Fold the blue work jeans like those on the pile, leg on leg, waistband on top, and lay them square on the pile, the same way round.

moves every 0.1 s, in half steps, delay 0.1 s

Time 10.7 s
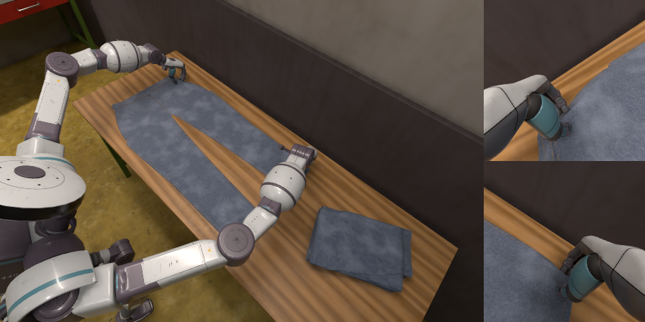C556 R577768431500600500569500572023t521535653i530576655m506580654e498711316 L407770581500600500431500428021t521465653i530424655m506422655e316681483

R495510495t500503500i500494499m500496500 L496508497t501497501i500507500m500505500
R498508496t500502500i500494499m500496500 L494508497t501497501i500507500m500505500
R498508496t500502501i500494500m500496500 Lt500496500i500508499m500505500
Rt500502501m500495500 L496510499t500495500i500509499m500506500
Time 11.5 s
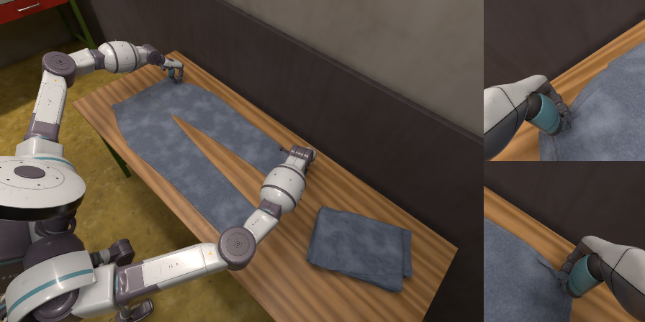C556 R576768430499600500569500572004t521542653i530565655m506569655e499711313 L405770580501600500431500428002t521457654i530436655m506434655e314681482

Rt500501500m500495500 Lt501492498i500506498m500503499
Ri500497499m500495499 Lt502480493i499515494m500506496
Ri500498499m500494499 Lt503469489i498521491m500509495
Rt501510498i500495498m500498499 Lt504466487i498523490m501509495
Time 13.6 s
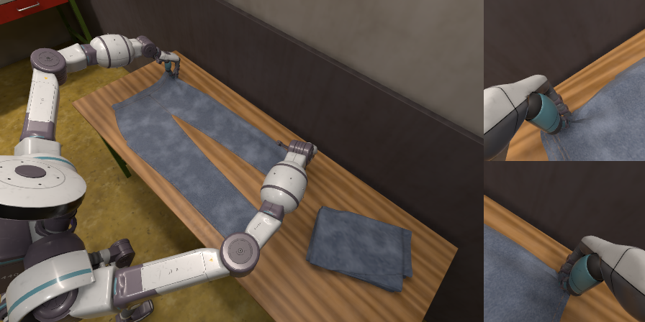C556 R573755426500600500570500572000t521546653i530564655m506563653e501704307 L403757577501600500431501428000t520455654i530438655m506440653e307676480

R490474487 L489472491
R497488494 L493486495
hold
R502500500
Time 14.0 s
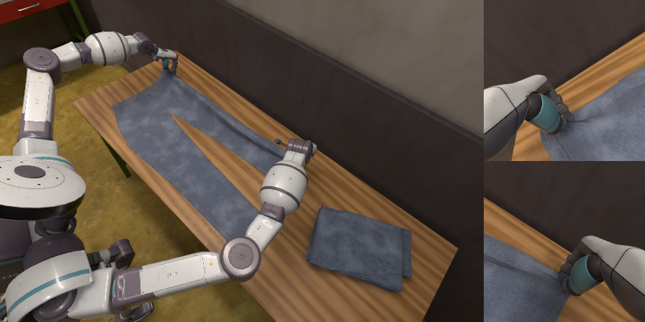C556 R571751424500600500569500572000t521546653i530564655m506563653e502702303 L401752575501600500431501428000t520454654i530438655m506440653e303675479

hold
hold
hold
hold
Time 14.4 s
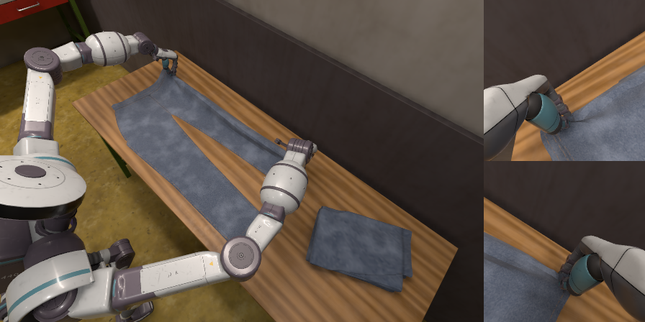C556 R571751424500600500569500572000t521546653i530564655m506563653e502702303 L401752575500600500431500428000t520454654i530438655m506440653e303675479

hold
hold
hold
hold
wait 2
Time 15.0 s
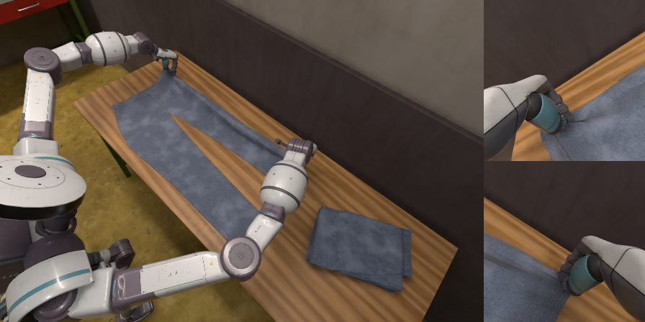C556 R571751425500600500569500572000t521546653i530564655m506563653e502702303 L401752575500600500431500428000t520454654i530438655m506440653e303675479

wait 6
R497490494 L496490499
R493478489 L491482493
R486464482 L484470488e481486492
R479456477 L480462482e472486489
R474450471 L477454477e460494487
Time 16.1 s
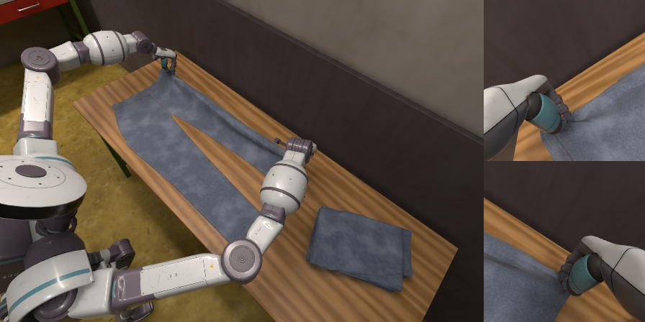C556 R569747423500600500570500572000t521546653i530564655m506563653e503700300 L400749574500600500431500428000t520454654i530438655m506440653e300673478

R469448464 L472454473e452504486
R465448462 L468454470
R463452460e503474447 L466458468
R462458456502500500500e502474437 L463462466500500500500
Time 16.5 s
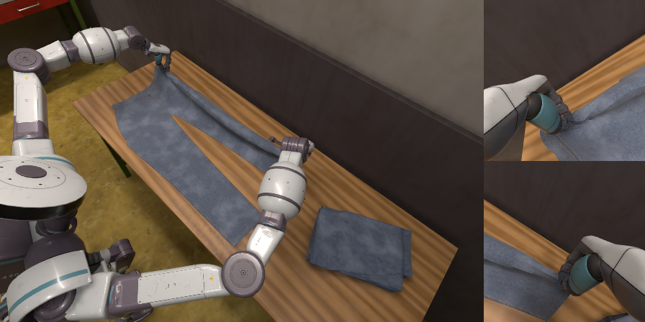C556 R562736415501600500570499572000t521546653i530564655m506563653e504694287 L393739567501600501431501428000t520454654i530438655m506440653e287675474

R460464455504500498500 L461468465502500498500
R455472451505500495500 L461470461505500495500e432604489
R453472450505498495500 L458472459505500495500e442642489
R451474448505498495500 L456476459505500495500e460652487
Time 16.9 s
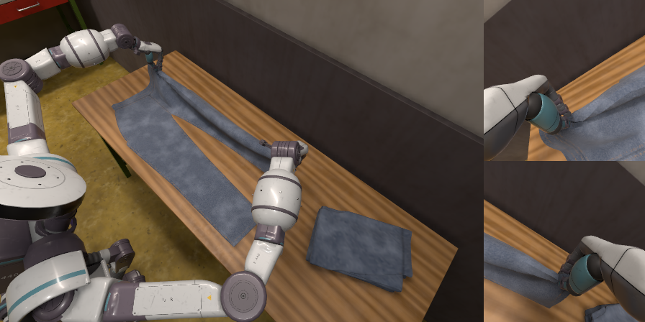C556 R554729406504600503570495572000t521546653i530564655m506563653e504691275 L387732560503600503431505428000t520454654i530438655m506440653e276688472

R453480448507500495500 L458478459505502495500
R453482446507500495500 L458482457505502495500
R450492444507500495500 L456488455508500497500
R451496446507500493500e486502423 L456492455509500495500
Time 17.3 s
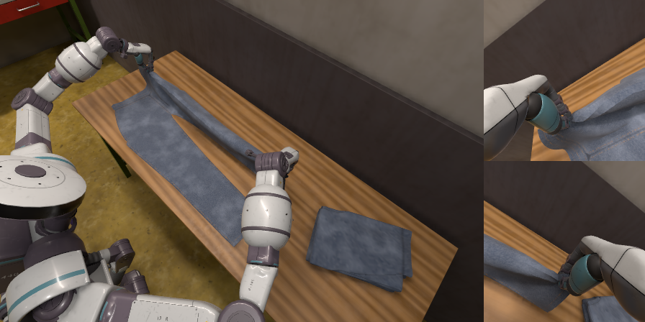C556 R542725394509599510569487571000t521546653i530564655m506563653e503692254 L377728550510599509431513429000t520454654i530438655m506440653e269728467

R453502448509500491500 L456498457509500493500
R456506453509500493500 L459502461507500493500
R462510458507500495500 L463504466507500493500
R474508467505500495500 L473504475507500495500
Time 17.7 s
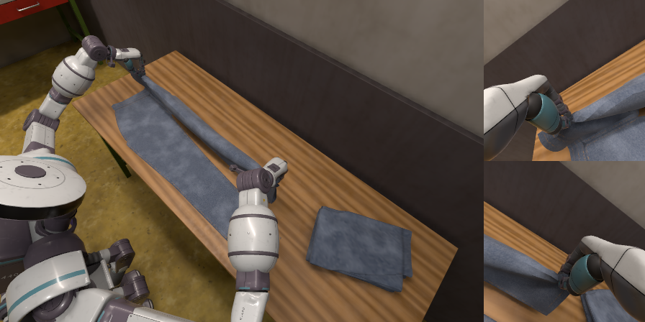C556 R533725385515598516568478570000t521546653i530564655m506563653e500694243 L370727542515598515432521430000t520454654i530438655m506440653e268744461

R481508476 L480504482
R490504487502500498500 L489502491502500500500
R498500496
L498498502
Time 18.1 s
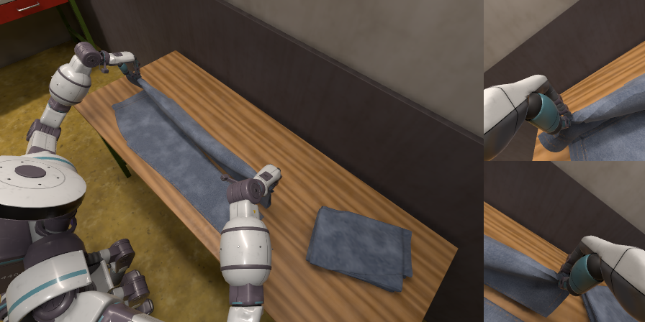C556 R529727380519596519567473569000t521546653i530564655m506563653e498696236 L366728538519596519433526431000t520454654i530438655m506440653e268753456

hold
hold
hold
hold
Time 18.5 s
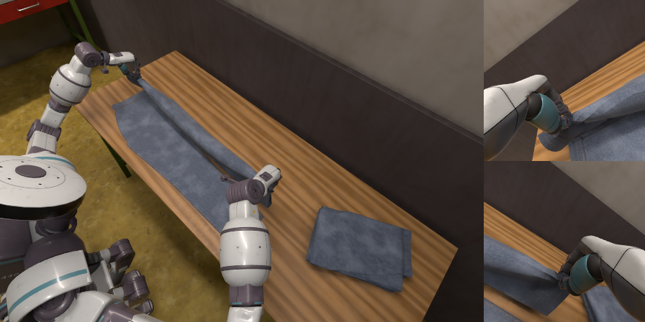C556 R528727380518596519567474569000t521546653i530564655m506563653e498696236 L366728538518597519433526430000t520454654i530438655m506440653e268753456

hold
hold
hold
hold
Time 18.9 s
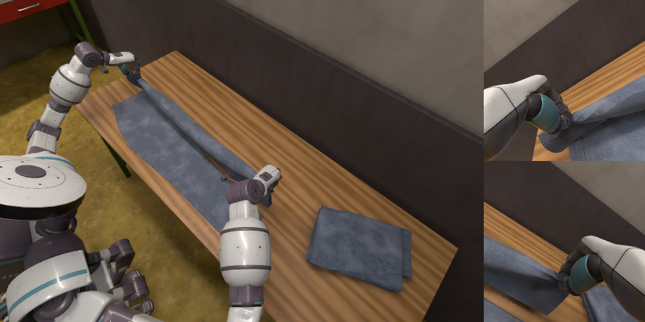C556 R528727380518596519567474569000t521546653i530564655m506563653e498696236 L366728538518597518433526430000t520454654i530438655m506440653e268753456

hold
hold
hold
hold
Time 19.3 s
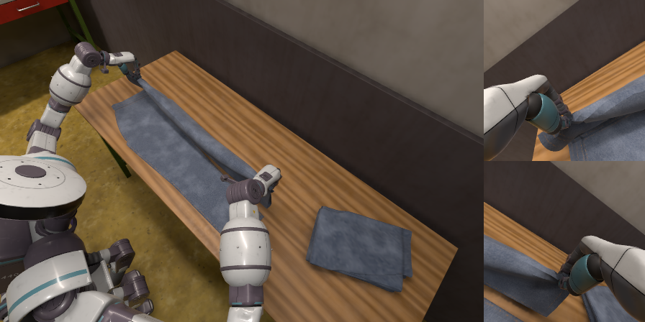C556 R528727380518596519567474569000t521546653i530564655m506563653e498696236 L366728538518597518433526430000t520454654i530438655m506440653e268753456

hold
hold
hold
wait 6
R493502489 L491502493502500500500
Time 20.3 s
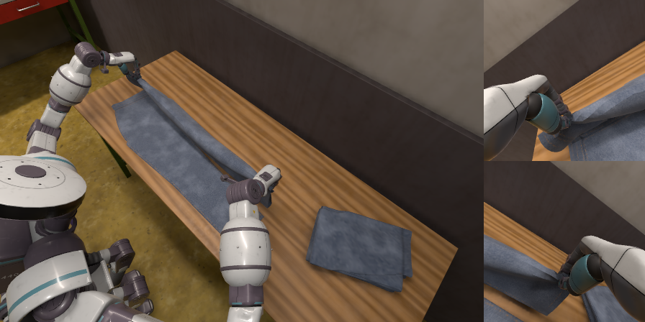C556 R528727380518596519567474569000t521546653i530564655m506563653e498696236 L366728538518597518433526430000t520454654i530438655m506440653e268753456

R481508478504500498500 L482508482504500498500
R469514464507500493500e482508454 L470514472507500493500
R460520455509500491500 L461520463509500493500
R453528450509498491500 L456528457509500491500
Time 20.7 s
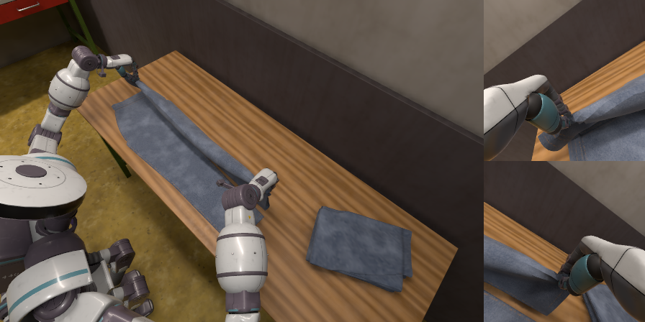C556 R524729375522595522566469568000t521546653i530564655m506563653e495699227 L362731534522595522434531432000t520454654i530438655m506440653e267764449

R453534448509500491500 L456532457511500491500
R453538450509500491500 L458538459511500491500
R453542450509500491500e464522438 L459542461509500491500
R455546451509500491500e464520436 L461548463509500491500
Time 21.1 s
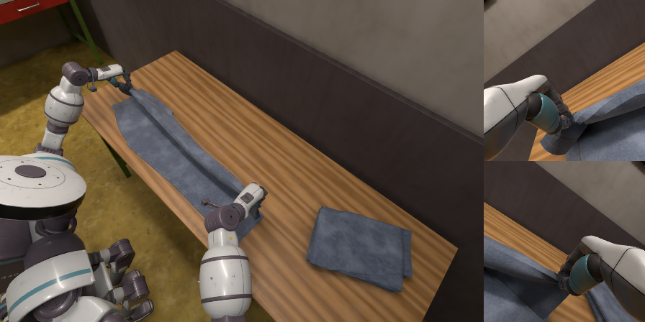C556 R515736366527592528564461566000t521547653i530564655m506563653e490704217 L354737526528592529436540434000t520454654i530438655m506440653e266777436

R458550453509500491500e460522441 L463550464511500491500e497564414
R460556457509500491500 L466554468511500491500e500560409
R464556458511500491500 L468552472511500491500e508556408
R469560464511498491500 L473558477509498491500
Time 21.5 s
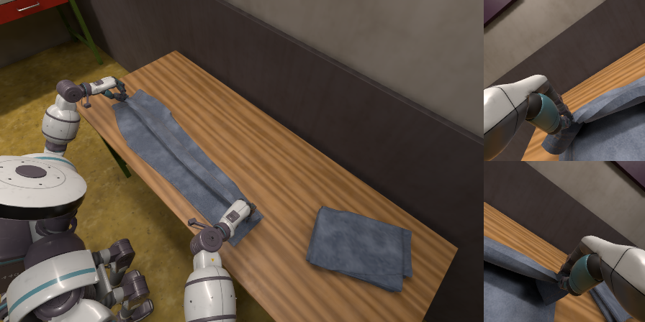C556 R505748356535587536560450562000t521547653i530564655m506563653e480710202 L346749518535586536440551438000t520454653i530438655m506440653e267795412

R474556471511500491500 L480554482509498491500
R481548478507500493500 L486544488509500493500
R486536486505500495500 L489532491507500495500
R493518493 L494518497
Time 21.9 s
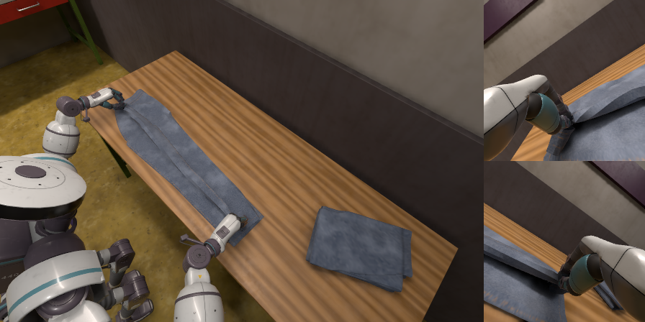C556 R500757351540582541557443559000t521547653i530564655m506563653e475714198 L343759514540582541443558441000t520454653i530438655m506440653e270802400

hold
R502500500
L498500500
hold
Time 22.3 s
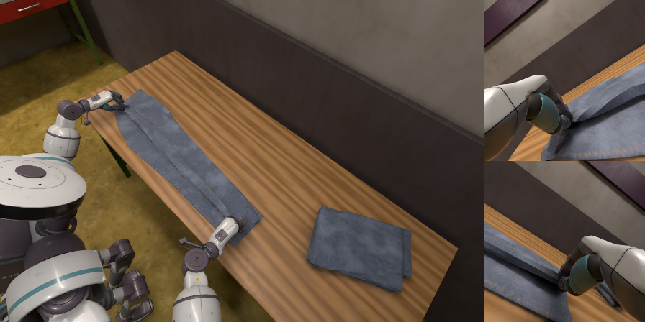C556 R499760350540581542557442558000t521547653i530564655m506563653e475715197 L342761514541581543444559442000t520454653i530438655m506440653e270803397

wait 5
R500502498 L498502500
R497510494 L498508500
R493516491 L498516498
R493514493 L498520498
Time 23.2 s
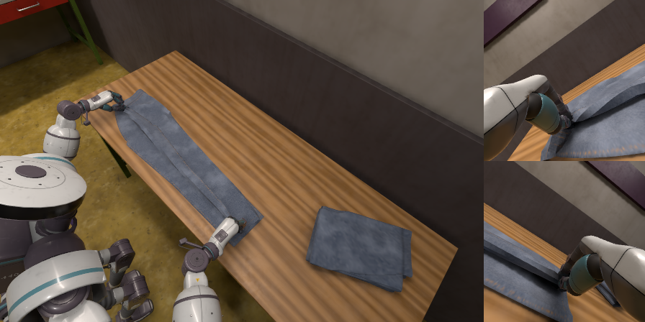C556 R499760349540581542557442558000t521547653i530564655m506563653e474715197 L342761514541581543444559442000t520454653i530438655m506440653e270803397

R497508494 L498520498
R499504496 L498512498
R500502498
hold
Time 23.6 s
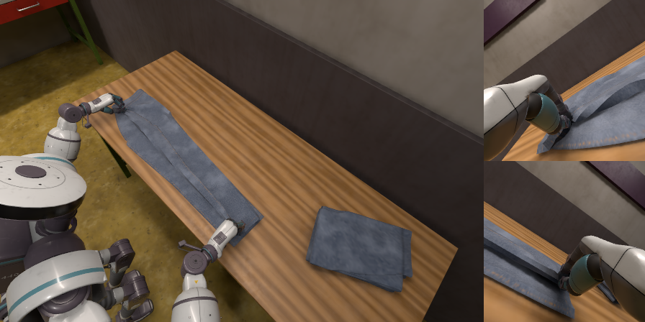C556 R498762348540581542557441558000t521547653i530564655m506563653e473715196 L341765513541581543444559442000t520454653i530438655m506440653e270805394

hold
Rt504529488i498479491m500493496 Lt505469488i498521491m501506497
Rt503516494i499491496m500502499 Lt503482493i499504498m500496499
Rt501496499i499511499m500514500 Lt502503498i499488500m500483501
Rt500484500i498519500m500515500 Lt501515500i499480501m500476502
Rt500481501i499519500m500520501 Lt501519501i500480500m500480502
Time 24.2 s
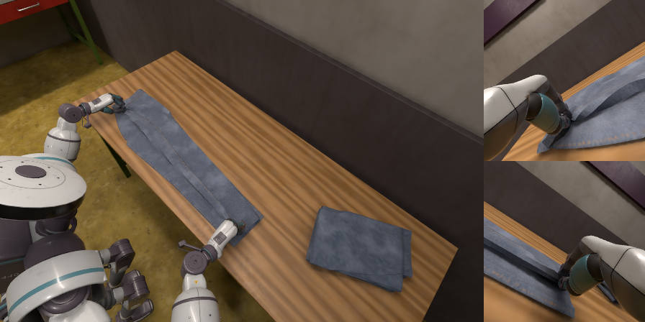C556 R498762348540581542557442558000t521547652i531566655m506567653e473715196 L341765513541581543444559442000t520452652i530434655m506434653e270804394

Ri500515500m500513501 Li500485499
Rt500495500i500506499m500507501 Lt500505500i500494499m500497500
Ri500501500
Rt500501500
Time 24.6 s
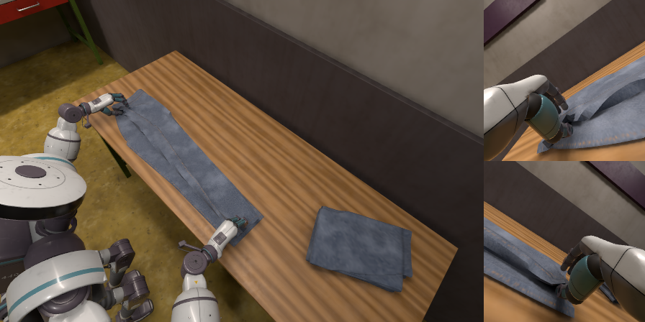C556 R498762348540581542557442558036t521529653i530586654m506586654e473715196 L341765513541581543444559442036t521470653i530414654m506414655e270804394

Li500501500
hold
hold
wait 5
L495500495
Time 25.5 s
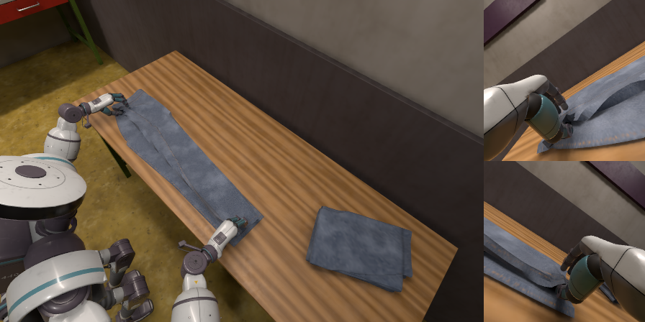C556 R498762348540581542557442558035t521530653i530585655m506586654e473715196 L341765513541581543444559442035t521470653i530415654m506414655e270804394

L491500491
R500500498500498498500
hold
R500502500500500500500
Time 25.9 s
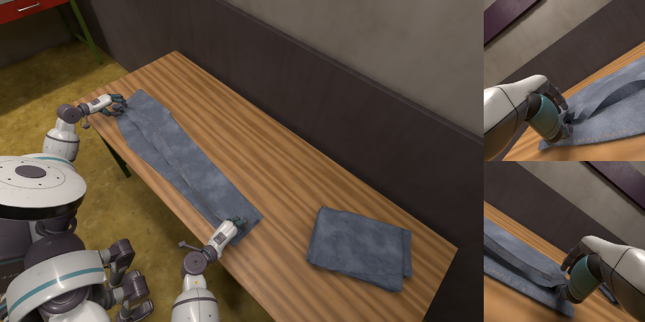C556 R498762348541581543556441559035t521530653i530585655m506586654e473715195 L340765512541581543444559442035t521470653i530415654m506414655e270805392

hold
R500500500
hold
R501498496500500502500 L496500497e504502498
R505498489497500504500 L491500491e503502492
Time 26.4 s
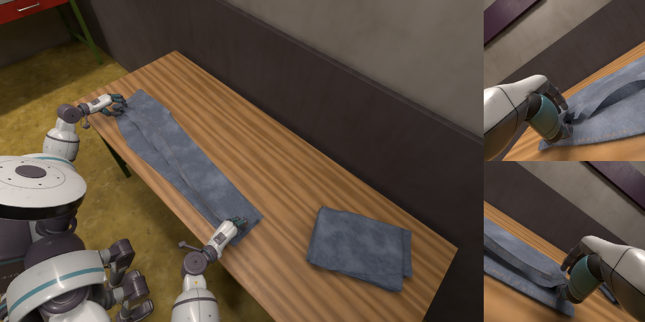C556 R498763348541581543556441558035t521530653i530585655m506586654e473715195 L340765512541581543444559442035t521470653i530415654m506414655e270804392

R508498481495500505500 L486498486
R509496475491500507500 L479496480
R514494470489500511500 L477492475498500500500
R520490469489502511500 L474488473496500502500
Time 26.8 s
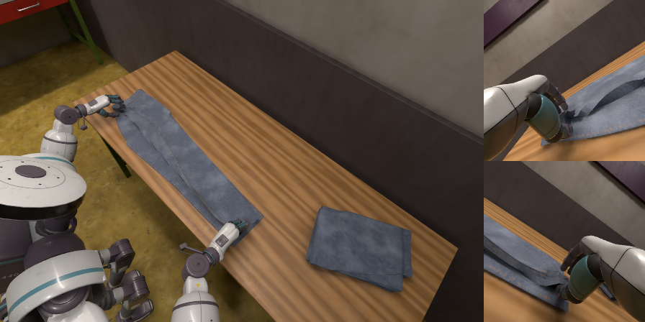C556 R500762343536585538559447561035t521530653i530585655m506586654e469712191 L336764508541581543444559442035t521470653i530415654m506414655e268804388

R522486469487500512500 L475480475495502505500
R526482468487500512500 L477474479495502505500
R526476470487500512500 L484472482495500505500
R525472473487500512500 L492470487493500507500e479480525
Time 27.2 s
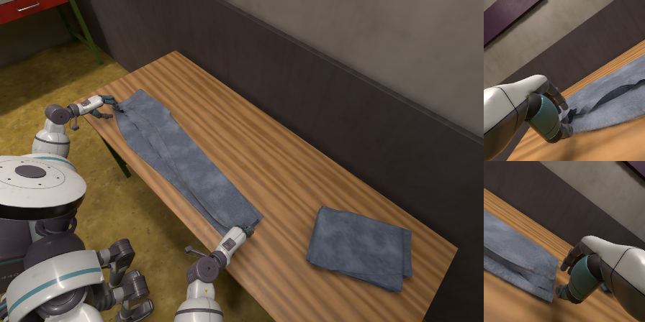C556 R505759336529591530563458565035t521530653i530585655m506586654e465708187 L331760503538583540442555440035t521470653i530415654m506414655e262801388

R524470481488500514500 L499466492491500507500
R523468489488500514500 L501462496491500507500
R520462495489500511500 L502462498491500509500
R520460499489500509500 L502462498491500509500
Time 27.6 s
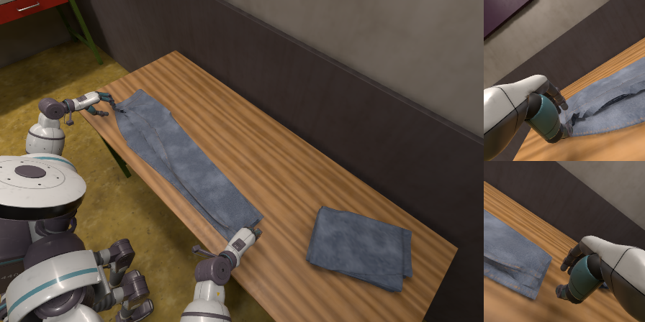C556 R509753332520596522566471569035t521530653i530585655m506586654e466705187 L330752501534588535440548437035t521470653i530415654m506414655e257794397

R516464502491500507500 L502466498493500507500
R512474502493500507500 L502474498495500505500
R506484501 L502484500
hold
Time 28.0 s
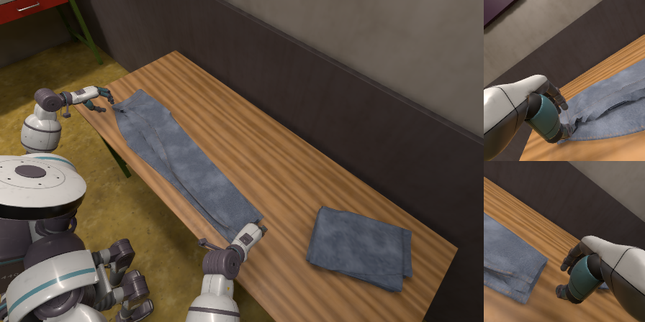C556 R512746332514598516568479571035t521530653i530585655m506586654e469704190 L330746501529591530437542434035t521470653i530415654m506414655e253788404

hold
hold
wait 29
Li500499500m500499500
L506500497496500502500t500504500i500495500m500496500
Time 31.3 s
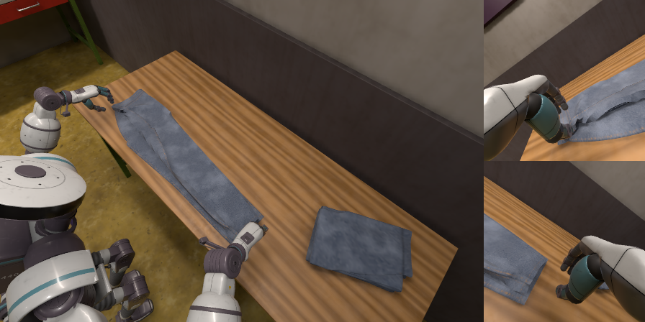C556 R512746332514598516568479570035t521530653i530585655m506586654e469704190 L331746501530591530437542434035t521470653i530415654m506414655e253788404

L514500496495500507500t500508500i500492500m500492500
L522498495491500509500t500510500i500490500m500490500
L527498492487500512500t500511500i500490500m500489500
L537498491486500514500t500511500i500489500m500489500
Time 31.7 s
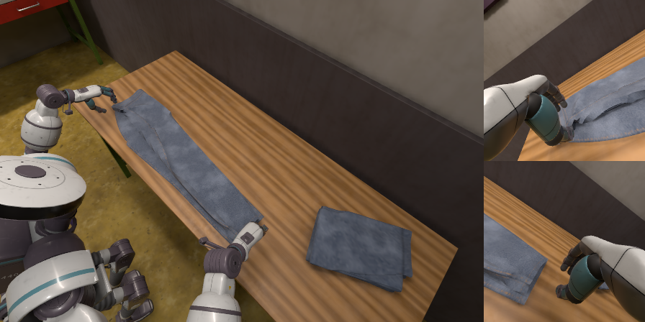C556 R512746332514598516568479570035t521530653i530585655m506586654e469704190 L335746499524594524435534432056t521480653i530404655m506403655e251783410

L545500490482500516500t500512500i500489500m500489500
L549498492482502518500t500512500i500489500m500489500
L551498491482502518500t500511500i500489500m500489500
L551500489480500519500t500508500
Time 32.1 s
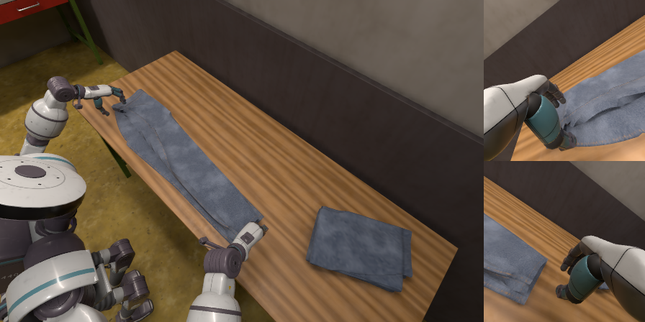C556 R512746332514598516568479570035t521530653i530585655m506586654e469704190 L345746497511599511431516429085t521494653i530389655m506389655e249770425

L551500489480500519500
L553500489482500516500
L555500489482500516500
L557500491482500516500
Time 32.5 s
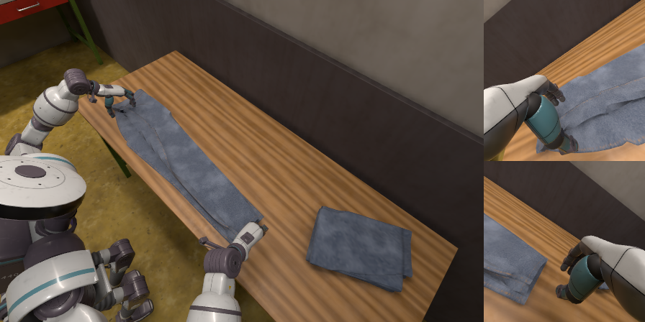C556 R512746332514598516568479570035t521530653i530585655m506586654e469704190 L354746494499600499431498428093t521499653i530386655m506385655e250758438

L559502490482500516500
L563514492482500516500
L569526491484500516500
L569540491486500514500
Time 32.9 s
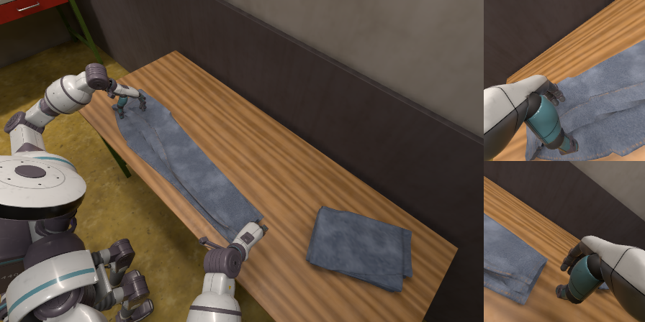C556 R512746332514598516568479570035t521530653i530585655m506586654e469704190 L369749491484597483433477430093t521499653i530386655m506385655e257733457

L561548490485500512500
L539548487489500507500
L516542486495500505500
L500534488498500500500
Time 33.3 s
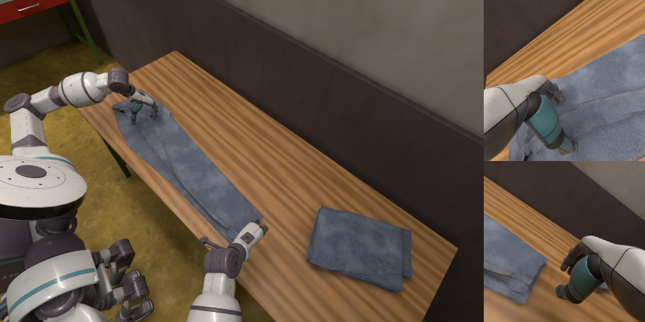C556 R512746332514598516568479570035t521530653i530585655m506586654e469704190 L378759488475594476435465432093t521499653i530386655m506385655e263720464

L496526488
L497514492
L500504498
hold
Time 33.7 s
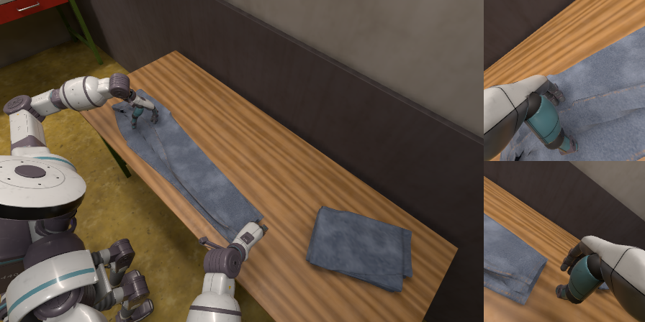C556 R512746332514598516568479570035t521530653i530585655m506586654e469704190 L377763487476594475435466432093t521499653i530386655m506385655e262723463

hold
L496500497
L491500491
L484502488
L480502484
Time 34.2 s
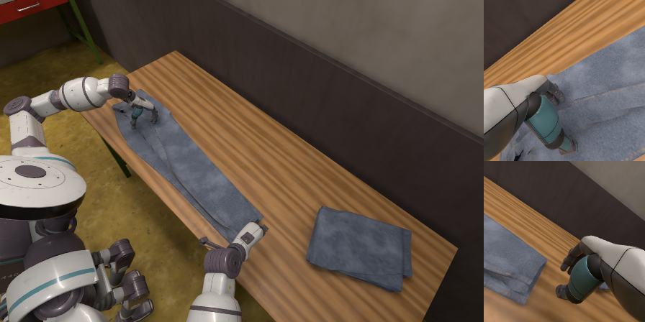C556 R512746332514598516568479570035t521530653i530585655m506586654e469704190 L376763485476594475435466432093t521499653i530386655m506385655e260726461

L477502481
L473502477
L473500477
L473500479498500502500
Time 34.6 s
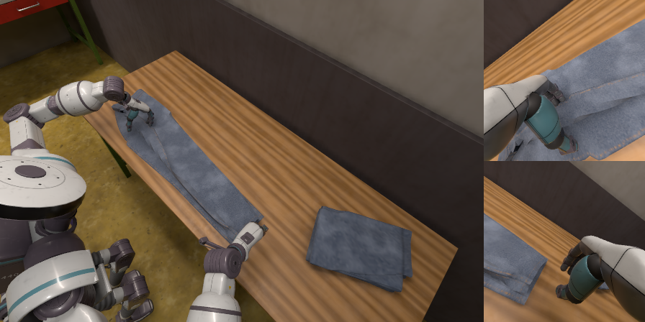C556 R512746332514598516568479570035t521530653i530585655m506586654e469704190 L370763481477594476435466432093t521499653i530386655m506385655e257734456

L471500482
L471502482496500502500
L471500482497500504500
L473500481
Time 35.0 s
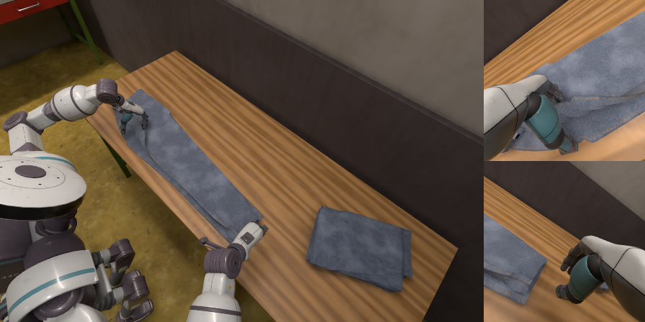C556 R512746332514598516568479570035t521530653i530585655m506586654e469704190 L365763477476594474435465432093t521499653i530386655m506385655e254739453

L473498481498502502500
L471500482496502502500
L474498483497500504500
L476498485
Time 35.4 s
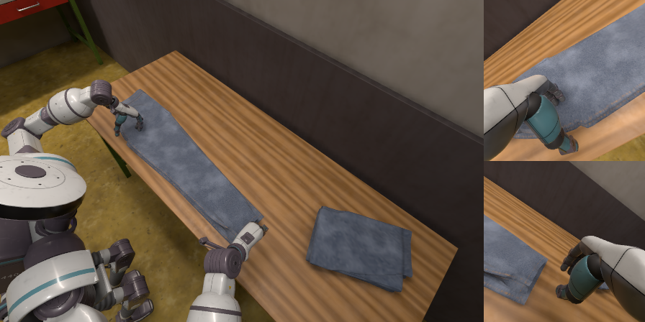C556 R512746332514598516568479570035t521530653i530585655m506586654e469704190 L358763473474593473435463433094t521499653i530385655m506385655e251745447

L482498488498500502500e489498489
L489500491e487488494
Re502492502 Le494488499
L498500498
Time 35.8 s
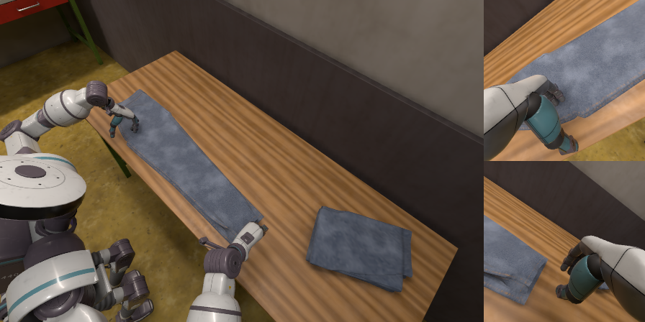C556 R512746332514598516568479570035t521530653i530585655m506586654e469704190 L355762470473592472436461434093t521499653i530385655m506385655e249744445

hold
hold
L499500504
L497498510
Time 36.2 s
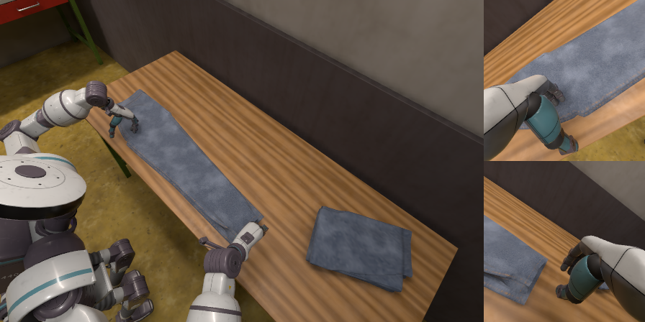C556 R512746332514598516568479570035t521530653i530585655m506586654e469703190 L354762470473592472436461434093t521499653i530385655m506385655e249744445

L496496515
L496496517
L494496519
L491494523
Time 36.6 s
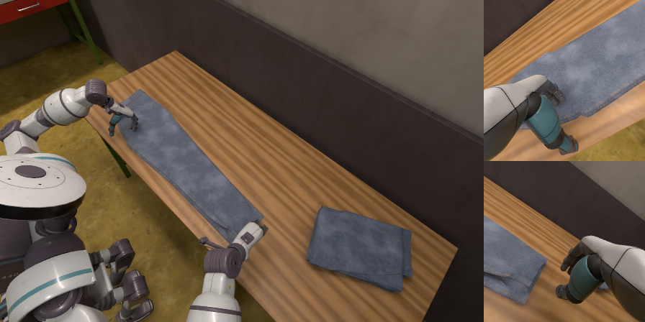C556 R512746332514598516568479570035t521530653i530585655m506586654e469703190 L353762473473592472436461434093t521499653i530385655m506385655e249744446

L489494528502500498500
L490496532
L488496534
L487496536502500500500
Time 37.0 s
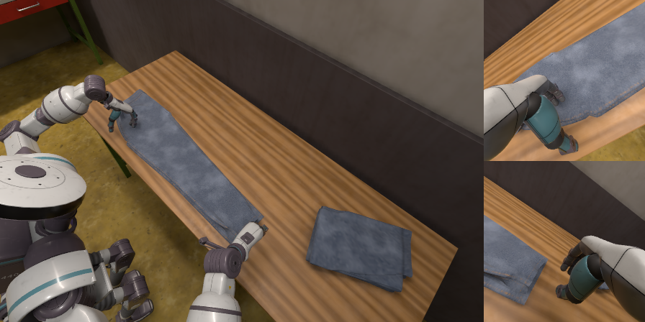C556 R512746332514598516568479570035t521530653i530585655m506586654e469703190 L351761479474593472436462434093t521499653i530385655m506385655e249744445

L487498536
L485498536502500498500
L485498538
L485500538502500500500
